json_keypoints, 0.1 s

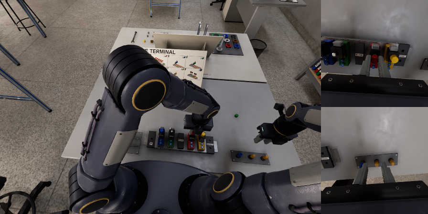R 302 -416 133, 0 0 -100, -1 -100 0, 32. L 322 -122 113, -1 1 -100, -1 -100 -1, 17. Base. Head 6 57. Camera 42 5 737, 54 5 -84, 10 -100 0
{"right": {"points": [302.6, -415.9, 252.9, 302.3, -390.5, 132.8, 301.9, -442.3, 133.0]}, "left": {"points": [323.1, -122.9, 232.6, 322.3, -140.8, 112.5, 322.5, -103.9, 112.7]}, "base": [0.0, 0.0, 0.000], "head": [0.098, 0.990]}

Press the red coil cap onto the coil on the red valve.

{"left": {"points": [322.7, -122.9, 227.2, 322.1, -132.4, 107.2, 322.2, -112.4, 107.3]}}
